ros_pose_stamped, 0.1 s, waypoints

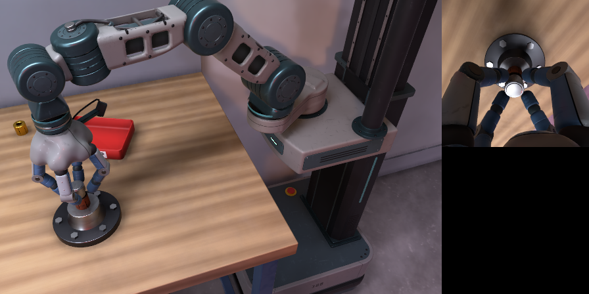R 662 213 107, 1 0 -100, 17 99 0, 34, tips 0 -26 157, 27 0 157, 0 27 158, -27 0 158. Base. Camera 561 798 704, -23 -69 -68, -95 32 0
pose: {position: {x: 0.6618, y: 0.2129, z: 0.1073}, orientation: {x: 0.086, y: 0.996, z: 0.000, w: 0.003}}
gripper: {position: 0.0340}
thumb: {thumb_x: 0.0000, thumb_y: -0.0262, thumb_z: 0.1572}
index: {index_x: 0.0267, index_y: 0.0000, index_z: 0.1572}
middle: {middle_x: 0.0000, middle_y: 0.0268, middle_z: 0.1578}
ring: {ring_x: -0.0270, ring_y: 0.0000, ring_z: 0.1578}
base: {forward: 0.0000, left: 0.0000, turn_left: 0.000}

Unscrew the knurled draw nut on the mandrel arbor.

pose: {position: {x: 0.6624, y: 0.2124, z: 0.1074}, orientation: {x: 0.345, y: 0.939, z: 0.000, w: -0.002}}
thumb: {thumb_x: 0.0000, thumb_y: -0.0264, thumb_z: 0.1573}
index: {index_x: 0.0264, index_y: 0.0000, index_z: 0.1576}
middle: {middle_x: 0.0000, middle_y: 0.0263, middle_z: 0.1577}
ring: {ring_x: -0.0271, ring_y: 0.0000, ring_z: 0.1578}
base: {forward: 0.0010, left: 0.0000, turn_left: -0.001}
